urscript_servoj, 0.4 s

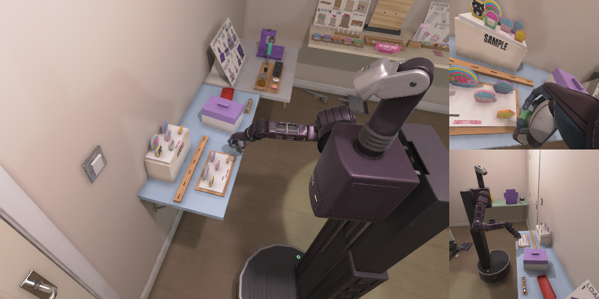R joints -27 38 18 112 22 -57 49, 347 -404 93, 11 14 -98, 77 -64 -1, 10, tips 14 23 92, 16 52 92, 5 38 52, -9 36 47, -19 35 43. Torso joints 778. Base. Camera 357 442 1019, 3 -67 -74, -100 -9 4
servoj([-0.4784, 0.6583, 0.3154, 1.9574, 0.3921, -1.0013, 0.8479])
rq_move(224)
set_thumb([0.014, 0.023, 0.092])
set_index([0.016, 0.052, 0.092])
set_middle([0.005, 0.038, 0.052])
set_ring([-0.009, 0.036, 0.047])
set_little([-0.019, 0.035, 0.043])
set_torso([0.778])
set_base([0.000, 0.000, 0.0000])

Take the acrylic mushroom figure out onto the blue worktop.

servoj([-0.3847, 0.5330, 0.3618, 1.8973, 0.1898, -1.1264, 1.0140])
rq_move(255)
set_thumb([0.016, 0.037, 0.084])
set_index([0.017, 0.039, 0.085])
set_base([0.000, 0.000, -0.0001])
